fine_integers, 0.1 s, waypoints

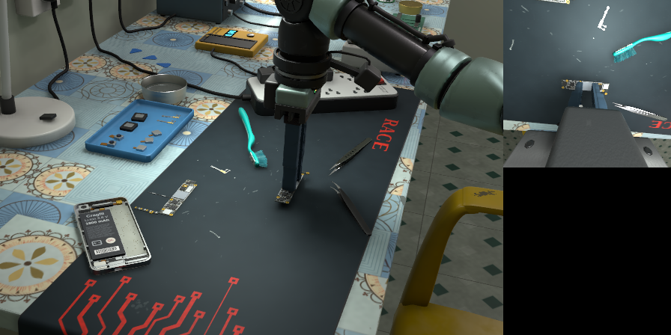R 448 -175 25, 0 0 -100, -1 -100 0, 16. Camera 290 555 467, 24 -83 -50, -95 -31 5
44845,-17543,2496,-31413,147,53,1558

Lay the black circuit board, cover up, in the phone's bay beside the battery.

44909,-17543,2944,-31412,142,61,973
